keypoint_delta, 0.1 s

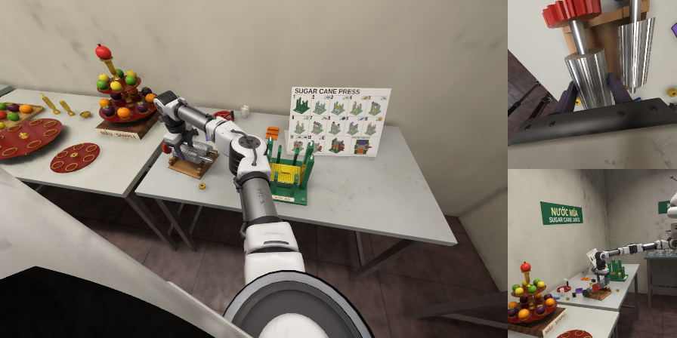R -279 560 583, 2 100 0, 39 -1 92, 55. Base. Head 27 49. Camera 658, 0 75 66, 100 0 0

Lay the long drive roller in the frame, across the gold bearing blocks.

R549447493503499507493501489 B500500500
